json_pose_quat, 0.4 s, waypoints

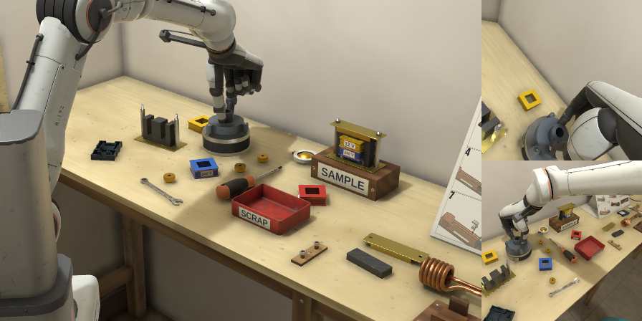R 666 -379 94, 1 0 -100, 90 -44 1, 15, tips 21 40 176, 22 91 178, 9 61 100, -14 57 89, -30 56 80. Base. Camera -1066 -263 799, 90 -8 -43, -8 -100 1
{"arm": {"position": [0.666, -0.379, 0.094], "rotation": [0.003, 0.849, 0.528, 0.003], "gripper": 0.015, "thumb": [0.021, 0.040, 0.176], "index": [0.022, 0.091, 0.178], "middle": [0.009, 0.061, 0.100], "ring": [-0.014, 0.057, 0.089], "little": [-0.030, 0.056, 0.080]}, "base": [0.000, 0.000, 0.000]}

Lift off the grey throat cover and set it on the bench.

{"arm": {"position": [0.666, -0.379, 0.124], "rotation": [0.003, 0.850, 0.526, 0.003], "gripper": 0.000, "thumb": [0.022, 0.054, 0.173], "index": [0.024, 0.077, 0.174], "middle": [0.009, 0.062, 0.093], "ring": [-0.015, 0.058, 0.083], "little": [-0.030, 0.058, 0.075]}}
